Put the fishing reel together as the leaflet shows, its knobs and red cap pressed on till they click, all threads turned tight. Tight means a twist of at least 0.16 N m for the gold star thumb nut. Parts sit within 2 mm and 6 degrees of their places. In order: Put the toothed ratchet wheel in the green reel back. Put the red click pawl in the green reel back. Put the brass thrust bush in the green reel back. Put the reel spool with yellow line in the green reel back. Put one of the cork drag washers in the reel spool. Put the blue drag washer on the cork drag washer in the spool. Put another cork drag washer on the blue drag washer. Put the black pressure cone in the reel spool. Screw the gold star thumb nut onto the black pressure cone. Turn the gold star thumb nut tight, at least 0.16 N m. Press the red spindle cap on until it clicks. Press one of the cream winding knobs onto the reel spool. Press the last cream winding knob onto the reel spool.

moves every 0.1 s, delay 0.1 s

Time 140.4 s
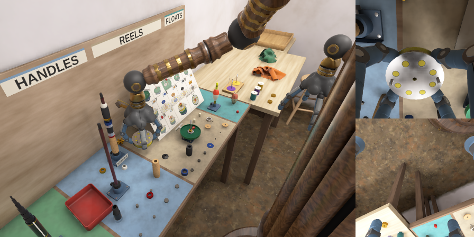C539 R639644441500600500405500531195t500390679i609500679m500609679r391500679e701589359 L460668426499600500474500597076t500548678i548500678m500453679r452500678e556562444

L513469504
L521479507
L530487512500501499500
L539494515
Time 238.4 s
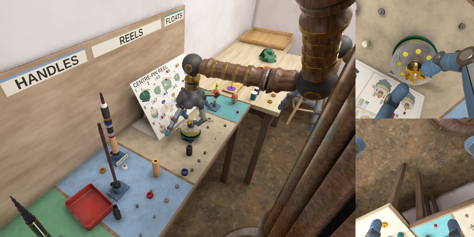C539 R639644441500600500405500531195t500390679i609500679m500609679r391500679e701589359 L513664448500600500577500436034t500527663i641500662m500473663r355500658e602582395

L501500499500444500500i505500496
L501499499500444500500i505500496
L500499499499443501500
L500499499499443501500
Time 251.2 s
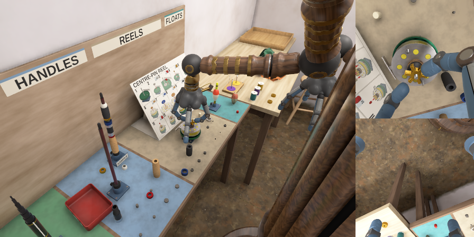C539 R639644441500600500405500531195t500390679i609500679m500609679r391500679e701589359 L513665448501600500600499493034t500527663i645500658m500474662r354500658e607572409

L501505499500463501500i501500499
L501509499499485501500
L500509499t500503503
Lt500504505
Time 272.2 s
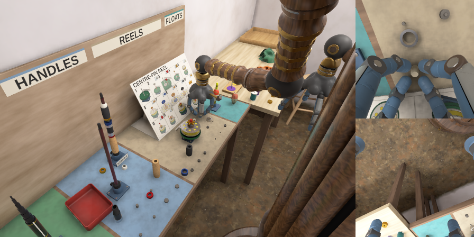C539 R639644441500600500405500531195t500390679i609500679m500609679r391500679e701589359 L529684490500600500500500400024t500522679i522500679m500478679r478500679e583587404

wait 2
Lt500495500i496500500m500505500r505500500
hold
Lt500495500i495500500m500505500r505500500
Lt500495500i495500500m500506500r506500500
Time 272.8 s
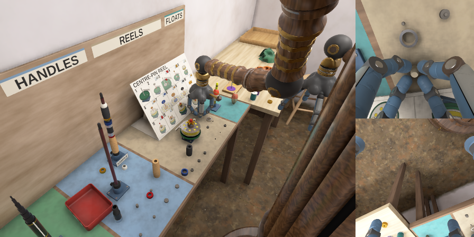C539 R639644441500600500405500531195t500390679i609500679m500609679r391500679e701589359 L528684490500600500500500400020t500520679i520500679m500480679r480500679e582587404

Lt500495500i495500500m500505500r505500500
Lt500495500i495500500m500506500r506500500
Lt500498499i498500499m500503498r503500499
Lt500494496i492500495m500509494r508500495
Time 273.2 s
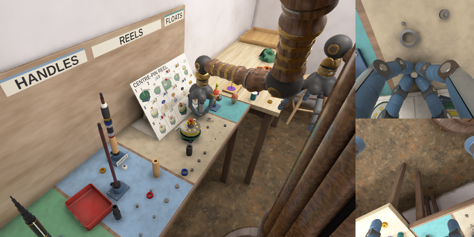C539 R639644441500600500405500531195t500390679i609500679m500609679r391500679e701589359 L528684490500600500500500400010t500515680i516500680m500485680r485500680e582587404

Lt500490494i487500492m500514491r513500491
Lt500489493i484500491m500517490r516500490
Li485500491r515500491
hold
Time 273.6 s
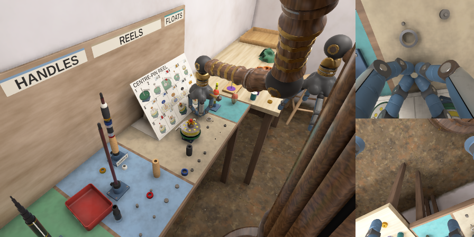C539 R639644441500600500405500531195t500390679i609500679m500609679r391500679e701589359 L528684490500600500500500400009t500514679i515500679m500486679r487500679e582587404

hold
L501495499
L501491499
L500485499
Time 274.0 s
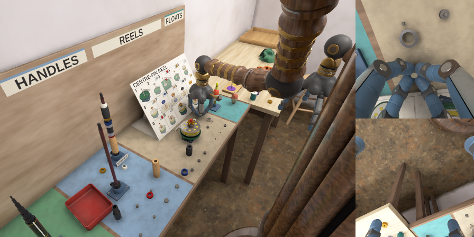C539 R639644441500600500405500531195t500390679i609500679m500609679r391500679e701589359 L529683490500600500500500400008t500514679i515500678m500486679r487500679e583587404

L500480498
L499474494e508498499
L496469487500499500500
L492469475499497500500
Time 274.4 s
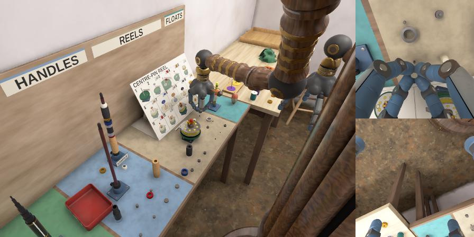C539 R639644441500600500405500531195t500390679i609500679m500609679r391500679e701589359 L528675489500600501500501400008t500514679i515500678m500486679r487500679e585587402

L487473463499496500500e505507479
L485475457500496499500e505507476
L485475457499495499500
L484472459499493500500
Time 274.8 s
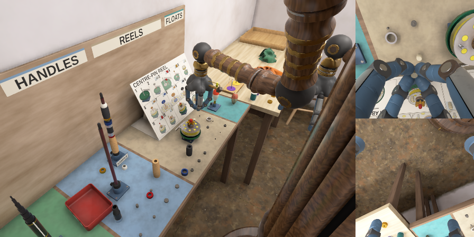C539 R639644441500600500405500531195t500390679i609500679m500609679r391500679e701589359 L523663475500600501505501400008t500514679i515500678m500486679r487500679e588590392

L484471461499492500500
L484476460499493499500
L482484456498494499500
L480495454498495500500
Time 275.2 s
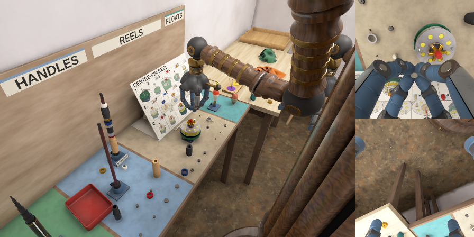C539 R639644441500600500405500531195t500390679i609500679m500609679r391500679e701589359 L516651458500600502515502401008t500514679i515500678m500486679r487500679e591591385

L481505457499496500500
L488513471
L496518487
L500513497
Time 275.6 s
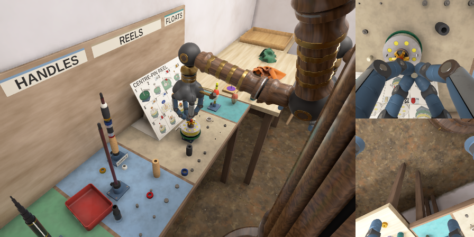C539 R639644441500600500405500531195t500390679i609500679m500609679r391500679e701589359 L509652441500600501521501402008t500514679i515500678m500486679r487500679e594591380

hold
hold
hold
L499510498
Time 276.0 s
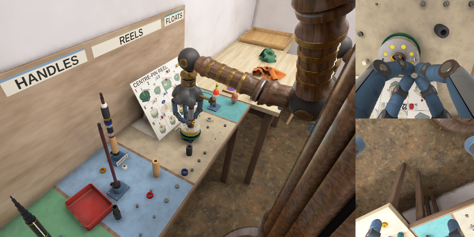C539 R639644441500600500405500531195t500390679i609500679m500609679r391500679e701589359 L509656441500600500521500402008t500514679i515500678m500486679r487500679e594591380

L499520497
L499518498
L500509499
L500504499
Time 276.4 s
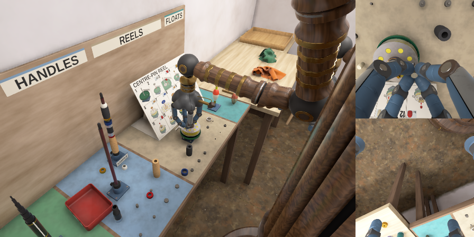C539 R639644441500600500405500531195t500390679i609500679m500609679r391500679e701589359 L509662440500600500521500402008t500514679i515500678m500486679r487500679e593591380

L500502499
L500502499
L500502499
hold
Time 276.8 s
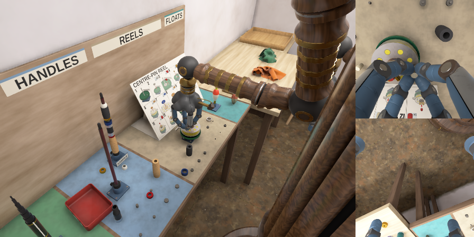C539 R639644441500600500405500531195t500390679i609500679m500609679r391500679e701589359 L509664440500600500521500402008t500514679i515500678m500486679r487500679e593591380

hold
hold
Lt500495497i493500496m500508496r507500496
L500498499t500500499i499500500m500501500r501500500
L500496499t500501500i501500500m500499500r499500500
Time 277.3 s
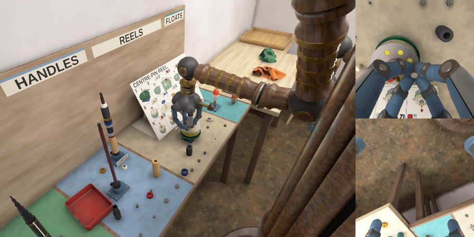C539 R639644441500600500405500531195t500390679i609500679m500609679r391500679e701589359 L509664440500600500521500402009t500514679i515500679m500486679r486500679e593591380

L500494499t500501500i501500500m500498500r498500500
L500493499t500502500i502500499m500498499r498500499
L501492499t500503499i502500499m500497499r497500499
L501494499t500502500i502500500
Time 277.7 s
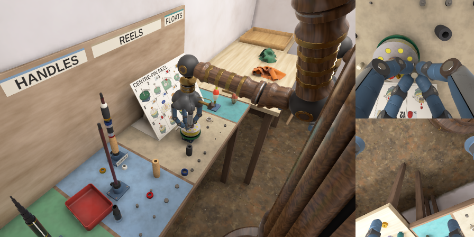C539 R639644441500600500405500531195t500390679i609500679m500609679r391500679e701589359 L509662440500600500521500402013t500516679i517500679m500484679r484500679e594591380

hold
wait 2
Lt500497500i498500500m500502500r502500500
Lt500495500i495500500m500505500r504500500
Lt500495500
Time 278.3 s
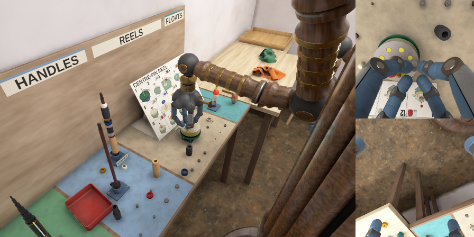C539 R639644441500600500405500531195t500390679i609500679m500609679r391500679e701589359 L509661440500600500521500402017t500518679i519500679m500481679r482500678e594591380

Lt500495500i495500500m500505500r504500500
Lt500495500i495500500m500505500r504500500
Lt500495500i495500500m500505500r504500500
Lt500494500i494500500m500506500r505500500
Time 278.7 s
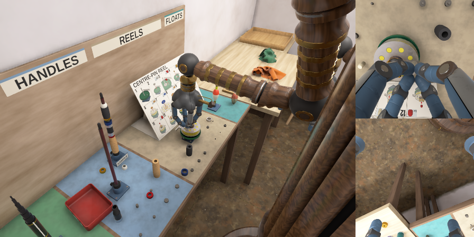C539 R639644441500600500405500531195t500390679i609500679m500609679r391500679e701589359 L509661440500600500521500402005t500512679i513500679m500487679r486500679e594591380

Lt500495499i493500499m500507499r506500500
Lr507500499
L500501499t500493496i491500495m500508495r507500496
L500504499m500508496
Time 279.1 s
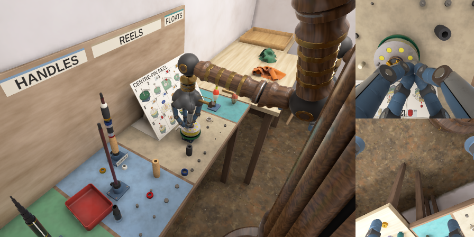C539 R639644441500600500405500531195t500390679i609500679m500609679r391500679e701589359 L509661440500600500521500402002t500510681i512500682m500488681r488500681e594591380

L500505499m500508496r507500496
L500504499t500493496i490501495m500509495r508501495
L500504499t500490495i487501493m500513493r512501494
L500505499
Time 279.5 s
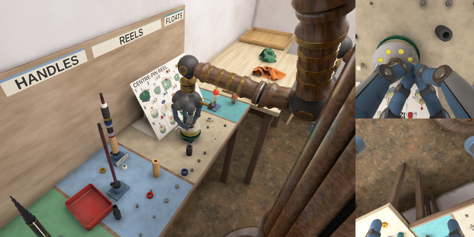C539 R639644441500600500405500531195t500390679i609500679m500609679r391500679e701589359 L509663440500600500521500402001t500509680i512499681m500489681r488499680e594591380

L500506499
L500507499
L500509499
L500511499
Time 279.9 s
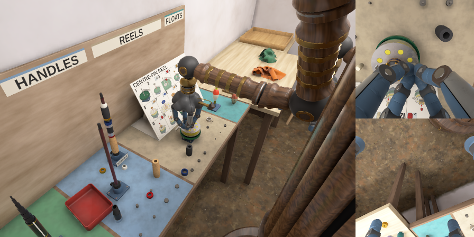C539 R639644440500600500405500531195t500390679i609500679m500609679r391500679e701589359 L509663440500600500521500402000t500509680i511499681m500489681r488500680e594591380

L500513499
L499500500
L500500500
hold
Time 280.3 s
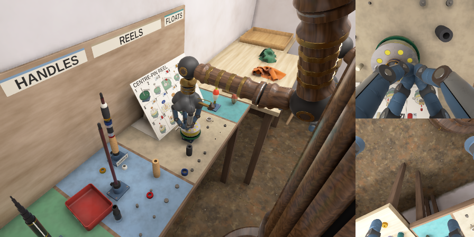C539 R639644440500600500405500531195t500390679i609500679m500609679r391500679e701589359 L509663440500600500521500402000t500509680i511499681m500489681r488499680e593591380

hold
hold
hold
L500498498
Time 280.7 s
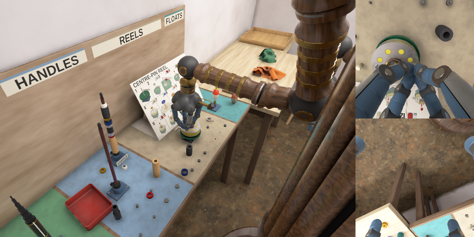C539 R639644441500600500405500531195t500390679i609500679m500609679r391500679e701589359 L509663440500600500521500402000t500509680i511499681m500490681r488500680e594591380

L500495498
L500496499
Lt500491495i486501493
Lt500490494i485501492m500514492r513500492
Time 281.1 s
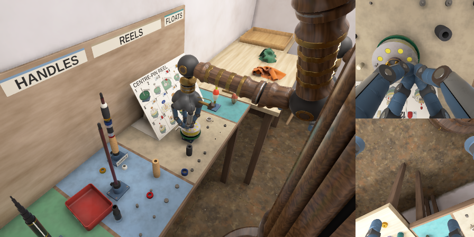C539 R639644441500600500405500531195t500390679i609500679m500609679r391500679e701589359 L509662440500600500521500402000t500509680i511499681m500489681r488500680e594591380

Lt500489494i484501492m500515492r514500492
L500499499t500488493i483501490m500516490r516501491
L500497499i482501490m500517490
L501489499t500494495i489501492m500510493r510501493
L503480502500499500500t500505498i501501496m500498497r499500497
L511479515500496500500t500516501i510500498m500489499r490500499
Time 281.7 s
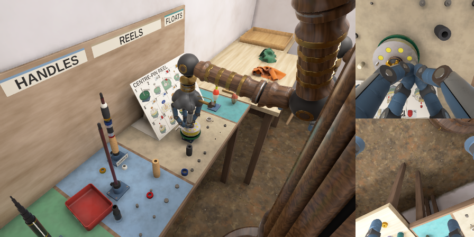C539 R639644441500600500405500531195t500390679i609500679m500609679r391500679e701589359 L509660440500600500521500402000t500509680i511499681m500490680r488500680e594591380

L518482529500493500500t500512499i511500499m500488499r490500499
L517487540500493500500r492500501
L512491545500494500500t500501499i504500501m500496501
L510496547500495500500
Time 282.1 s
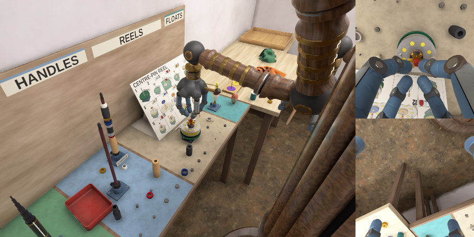C539 R639644441500600500405500531195t500390679i609500679m500609679r391500679e701589359 L515652452500600500529500404023t500522679i521500678m500480678r480500678e595589386

L510502546501496500500
L509515539501497500500
L508529530501498500500
L505540517
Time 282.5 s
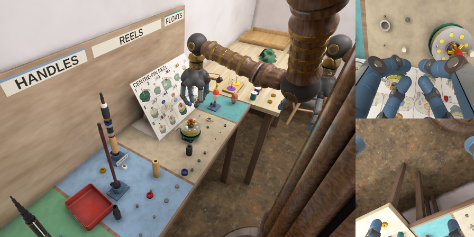C539 R639644441500600500405500531195t500390679i609500679m500609679r391500679e701589359 L519654472500600499535499406024t500522679i522500679m500478679r478500679e592586398

L502544506502499500500
L500538500e494503498
L500527498e496501499
L501513499
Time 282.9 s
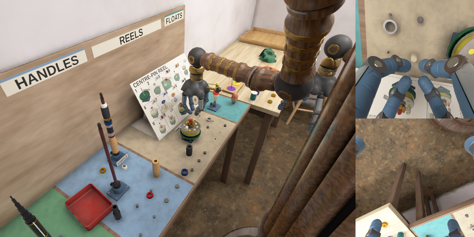C539 R639644441500600500405500531195t500390679i609500679m500609679r391500679e701589359 L520671477501600499537499407024t500522679i522500679m500478679r478500679e588587400

hold
hold
L500499498
hold
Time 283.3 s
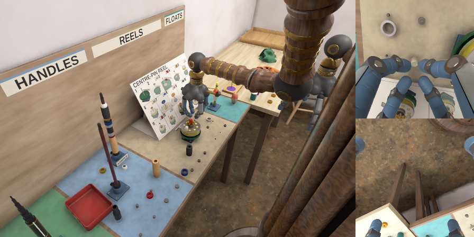C539 R639644441500600500405500531195t500390679i609500679m500609679r391500679e701589359 L520675477500600500537500407024t500522679i522500679m500478679r478500679e587587399

hold
L501505499
L501510499
L500515499
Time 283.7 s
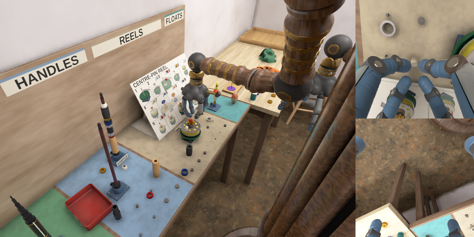C539 R639644441500600500405500531195t500390679i609500679m500609679r391500679e701589359 L520676477500600500537500407024t500522679i522500679m500478679r478500679e587587399

L500517499
L501514499
L501508499
L500503499
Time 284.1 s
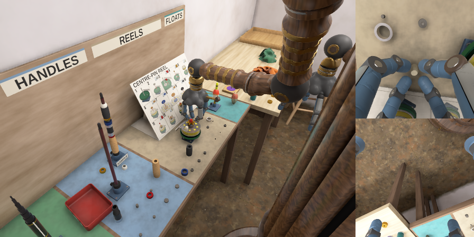C539 R639644441500600500405500531195t500390679i609500679m500609679r391500679e701589359 L520683477500600500537500407024t500522679i522500679m500478679r478500679e585588399

hold
hold
Lt500497500i497500500m500504500r503500500
Lt500495500i495500500m500506500r505500500
Lt500495500i494500500r506500500
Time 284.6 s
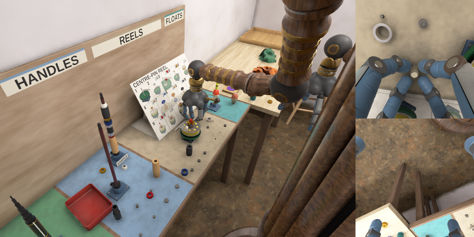C539 R639644441500600500405500531195t500390679i609500679m500609679r391500679e701589359 L520684477500600500537500407021t500521679i521500679m500480679r479500679e585588399

Lt500495500i494500500m500506500r506500500
Lt500495500i494500499m500506499r506500499
Lt500495500i494500499m500506499r506500499
Lt500498498i495500497m500505497r505500497
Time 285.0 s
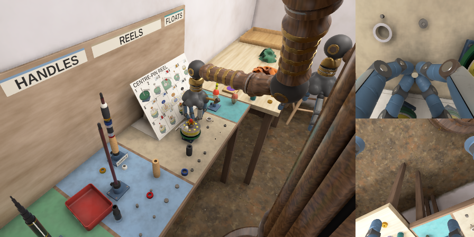C539 R639644441500600500405500531195t500390679i609500679m500609679r391500679e701589359 L520684477500600500537500407011t500515680i515500680m500485680r485500680e585588399

Lt500494496i490500494m500511494r510500494
Lt500490493i485500490m500516490r515500490
Li484500491r515500491
Li485500491
